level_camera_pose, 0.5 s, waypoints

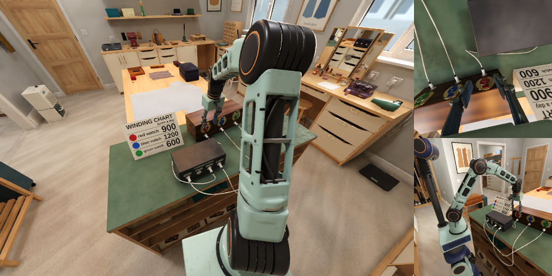R 15 485 621, -9 98 15, -85 0 -52, 59. Camera 1558, 0 70 71, 100 0 0
R504621405491598515415500448059

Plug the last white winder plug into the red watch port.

R510598393491598515415500448135
